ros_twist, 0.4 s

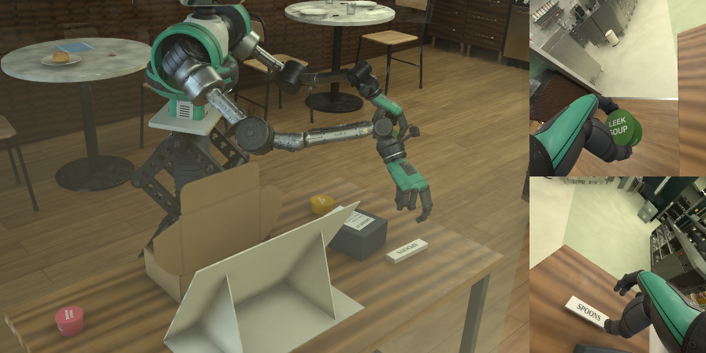R 668 -394 135, 0 -1 -100, 73 -68 0, 55, tips 15 12 125, 24 82 126, 6 81 125, -10 40 66, -21 39 59. L 607 37 162, -1 0 -100, -100 -1 1, 57, tips 15 -9 125, 24 -81 126, 6 -79 125, -10 -43 56, -22 -41 51. Base. Camera 544 -1770 888, -16 88 -44, 98 18 0

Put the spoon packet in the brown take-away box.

right_twist: {linear: {x: 0.004, y: 0.016, z: -0.093}, angular: {x: 0.00, y: 0.00, z: 0.00}}
right_gripper: {position: 0.054}
right_thumb: {thumb_x: 0.000, thumb_y: 0.000, thumb_z: 0.000}
right_index: {index_x: 0.000, index_y: 0.000, index_z: 0.000}
right_middle: {middle_x: 0.000, middle_y: 0.000, middle_z: 0.000}
right_ring: {ring_x: 0.000, ring_y: 0.000, ring_z: 0.000}
right_little: {little_x: 0.000, little_y: 0.000, little_z: 0.000}
left_twist: {linear: {x: 0.000, y: 0.000, z: 0.000}, angular: {x: 0.00, y: 0.00, z: 0.00}}
left_gripper: {position: 0.042}
left_thumb: {thumb_x: -0.002, thumb_y: 0.000, thumb_z: 0.000}
left_index: {index_x: 0.003, index_y: -0.001, index_z: 0.000}
left_middle: {middle_x: 0.000, middle_y: -0.002, middle_z: 0.003}
left_ring: {ring_x: 0.000, ring_y: 0.000, ring_z: 0.000}
left_little: {little_x: -0.001, little_y: -0.002, little_z: -0.001}
cmd_vel: {linear: {x: 0.000, y: 0.000}, angular: {z: 0.000}}
